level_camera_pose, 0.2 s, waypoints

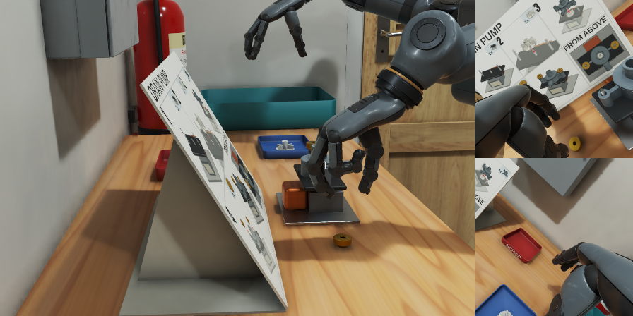R 89 108 1289, 0 100 0, -98 0 -19, 96, tips 17 -13 122, 29 106 123, 6 107 125, -18 107 121. L 148 247 747, -1 100 1, 99 1 10, 37, tips 17 -20 124, 26 -74 125, 6 -73 124, -13 -40 66. Camera 341, 0 27 96, 100 2 0
R522527572500600500402500481096t500500500i500500500m500500500r500500500 L537562437499600501599501510037t500500500i500500500m500500500r500500500

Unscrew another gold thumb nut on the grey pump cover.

L537557437500600501598500480037t500501500
